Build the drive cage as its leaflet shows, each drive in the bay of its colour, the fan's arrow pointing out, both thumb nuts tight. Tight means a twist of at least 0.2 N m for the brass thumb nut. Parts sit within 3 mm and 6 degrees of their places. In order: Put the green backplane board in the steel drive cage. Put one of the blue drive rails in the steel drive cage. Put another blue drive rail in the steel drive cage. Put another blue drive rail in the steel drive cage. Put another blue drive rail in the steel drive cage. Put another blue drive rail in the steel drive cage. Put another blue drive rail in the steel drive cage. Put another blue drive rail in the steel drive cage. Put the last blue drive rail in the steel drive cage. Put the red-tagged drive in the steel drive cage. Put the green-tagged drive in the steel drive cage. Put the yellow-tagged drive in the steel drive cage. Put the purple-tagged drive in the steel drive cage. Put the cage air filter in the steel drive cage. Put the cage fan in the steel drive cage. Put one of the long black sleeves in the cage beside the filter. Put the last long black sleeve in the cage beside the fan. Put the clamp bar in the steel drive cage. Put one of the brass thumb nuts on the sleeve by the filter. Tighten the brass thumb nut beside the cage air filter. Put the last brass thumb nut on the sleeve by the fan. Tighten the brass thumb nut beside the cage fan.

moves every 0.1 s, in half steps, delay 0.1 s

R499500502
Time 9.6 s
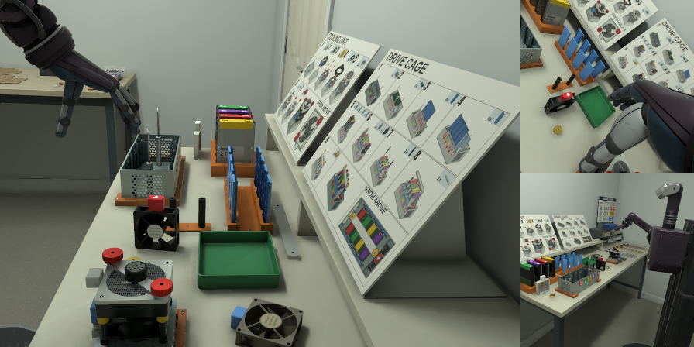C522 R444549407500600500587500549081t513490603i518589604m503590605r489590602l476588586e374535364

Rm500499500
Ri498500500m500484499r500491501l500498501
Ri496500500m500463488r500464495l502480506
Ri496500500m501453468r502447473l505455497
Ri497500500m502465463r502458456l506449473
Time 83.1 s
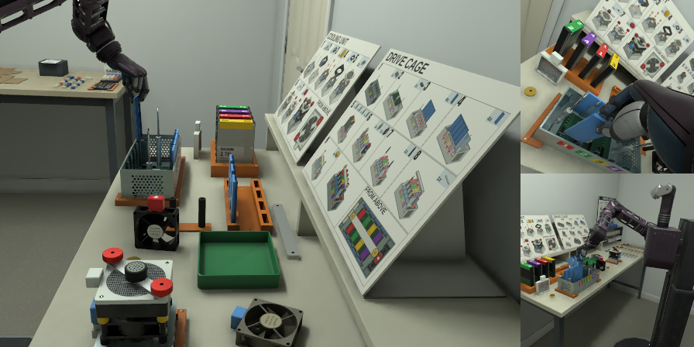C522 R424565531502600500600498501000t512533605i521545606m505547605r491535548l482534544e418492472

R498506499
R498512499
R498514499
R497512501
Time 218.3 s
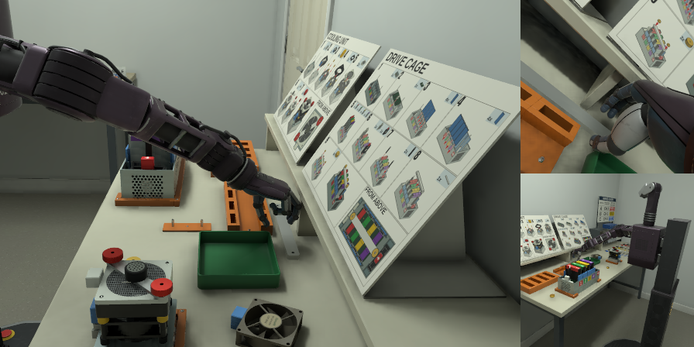C522 R518604447523597503597477511035t513516604i520563606m505563605r492533556l482533550e439533407

R520520500499500502500
R518518500498500504500
R513516500497500507500
R509514500498500510500
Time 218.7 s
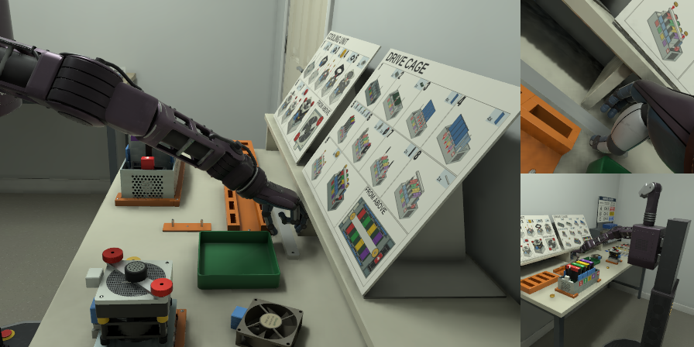C522 R522608446520598502597480511035t513516604i520563606m505563605r492533556l482533550e440536413

R505510498499500513500
R503510499498500514500
R503508499498500514500
R501506503498500514500
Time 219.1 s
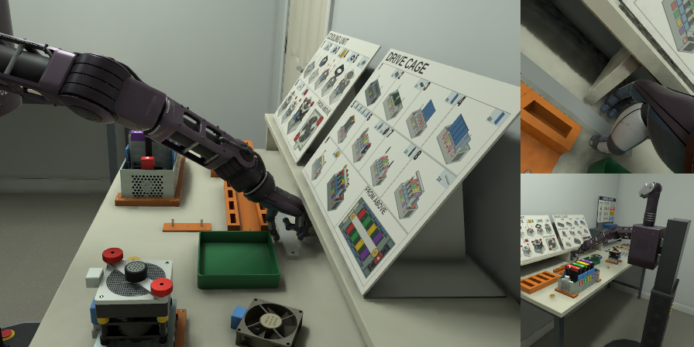C522 R523611446510599501599490511035t513516604i520563606m505563605r492533556l482533550e442536419

R499506502499500511500
R498504504499500506500e497520505
R497500501500500504500
R497500501
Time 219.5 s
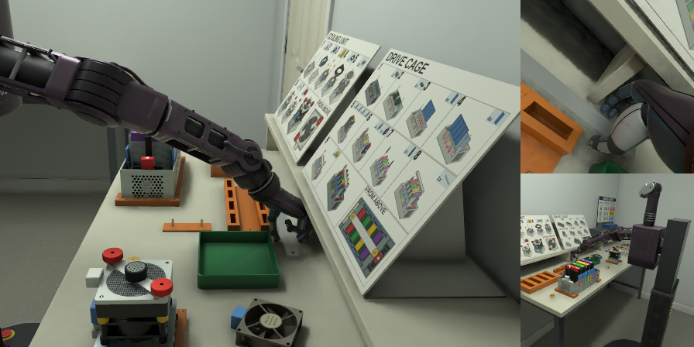C522 R523612446504600501599496511034t513516604i520563606m505563605r492533556l482533550e442539421

Rt499500501
Rt499504501i500494500m500495500
Rt500505500
Rt500506500i500494500m500495500
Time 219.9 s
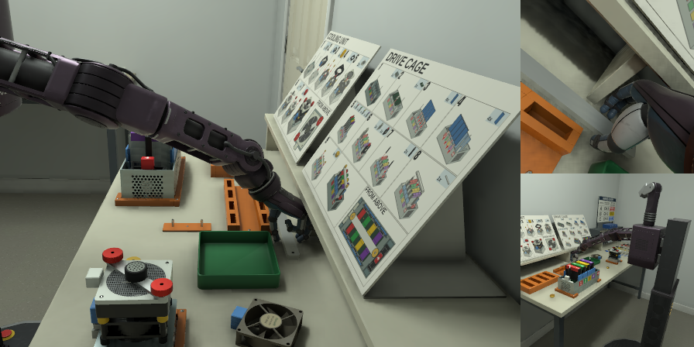C522 R523611446504600501599496511029t512518605i520559606m505559605r492533556l482533550e442539421

Rt500506500i500494500m500495500
Rt500505500i500494500m500495500
Rt500506500i500499500m500495500
Rt500503499i500497499m500499500
